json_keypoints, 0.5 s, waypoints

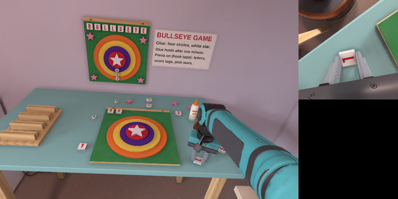R 416 78 18, 0 0 -100, 10 99 0, 31. Camera -145 188 600, 84 18 -52, 25 -96 8
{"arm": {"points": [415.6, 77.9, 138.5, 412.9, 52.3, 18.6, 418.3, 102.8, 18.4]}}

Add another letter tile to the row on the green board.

{"arm": {"points": [482.3, 202.4, 177.1, 472.5, 183.2, 57.3, 491.3, 219.6, 57.0]}}
